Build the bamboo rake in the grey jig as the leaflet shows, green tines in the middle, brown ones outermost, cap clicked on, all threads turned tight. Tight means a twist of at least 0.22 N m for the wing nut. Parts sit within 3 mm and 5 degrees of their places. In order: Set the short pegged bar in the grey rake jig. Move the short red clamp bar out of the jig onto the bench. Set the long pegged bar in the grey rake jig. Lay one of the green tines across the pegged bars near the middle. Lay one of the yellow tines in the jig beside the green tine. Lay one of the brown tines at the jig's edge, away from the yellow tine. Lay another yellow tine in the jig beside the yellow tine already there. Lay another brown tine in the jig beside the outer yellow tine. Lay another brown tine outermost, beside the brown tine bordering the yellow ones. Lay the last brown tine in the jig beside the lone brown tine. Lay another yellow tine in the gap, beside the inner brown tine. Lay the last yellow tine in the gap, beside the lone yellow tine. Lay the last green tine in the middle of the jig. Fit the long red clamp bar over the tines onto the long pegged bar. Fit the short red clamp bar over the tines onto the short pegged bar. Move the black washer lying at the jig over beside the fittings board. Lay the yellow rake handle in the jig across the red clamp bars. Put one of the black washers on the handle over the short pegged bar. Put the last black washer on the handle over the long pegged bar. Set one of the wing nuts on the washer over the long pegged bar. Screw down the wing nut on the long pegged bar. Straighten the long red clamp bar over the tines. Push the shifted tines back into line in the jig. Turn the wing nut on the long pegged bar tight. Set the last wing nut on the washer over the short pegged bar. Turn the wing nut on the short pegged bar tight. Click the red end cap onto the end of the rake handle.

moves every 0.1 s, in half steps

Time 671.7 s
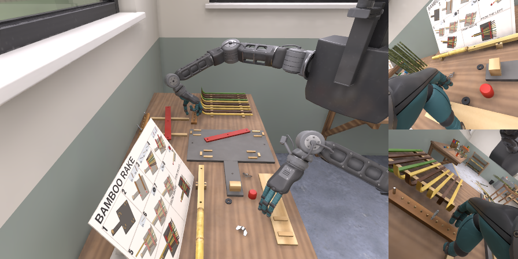C532 R497660542500600500600500494043t515518624i524575625m506576625r490540566e549581567 L564655384500600500579500562096t515512623i521394624m504394625r487393622e666628364

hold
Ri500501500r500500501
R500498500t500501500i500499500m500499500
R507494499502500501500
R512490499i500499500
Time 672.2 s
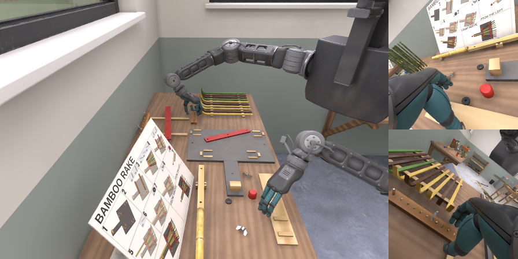C532 R498659542499600501600501494042t515518624i524575625m507576625r490540566e549581568 L564655384499600500579500562096t515512623i521394624m504394625r487393622e666628364

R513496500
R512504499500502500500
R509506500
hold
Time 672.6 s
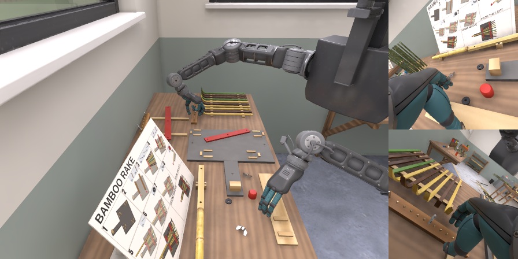C532 R500659542499600501600501494042t515518624i524575625m507576625r490540566e551581571 L564655384500600500579500562096t515512623i521394624m504394625r487393622e666628364

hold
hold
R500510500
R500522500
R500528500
